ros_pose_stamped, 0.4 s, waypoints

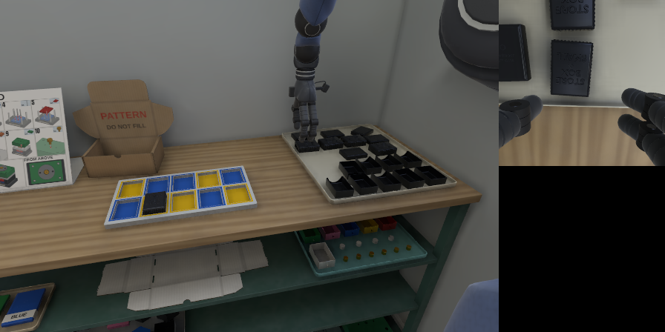R -60 -977 88, 0 0 -100, 8 100 0, 82, tips 0 -53 176, 15 51 178, -15 51 178. Base. Camera 337 -80 498, -20 -85 -49, -97 24 -2
pose: {position: {x: -0.0599, y: -0.9765, z: 0.0883}, orientation: {x: -0.039, y: -0.999, z: -0.001, w: 0.001}}
gripper: {position: 0.0822}
thumb: {thumb_x: 0.0000, thumb_y: -0.0533, thumb_z: 0.1763}
index: {index_x: 0.0152, index_y: 0.0513, index_z: 0.1780}
middle: {middle_x: -0.0152, middle_y: 0.0514, middle_z: 0.1781}
base: {forward: 0.0000, left: 0.0000, turn_left: 0.000}

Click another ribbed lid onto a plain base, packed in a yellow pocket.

pose: {position: {x: -0.0965, y: -0.9903, z: 0.0846}, orientation: {x: -0.042, y: -0.999, z: -0.003, w: 0.000}}
gripper: {position: 0.0826}
thumb: {thumb_x: 0.0000, thumb_y: -0.0538, thumb_z: 0.1762}
index: {index_x: 0.0152, index_y: 0.0515, index_z: 0.1780}
middle: {middle_x: -0.0152, middle_y: 0.0515, middle_z: 0.1781}
base: {forward: 0.0000, left: 0.0001, turn_left: 0.000}
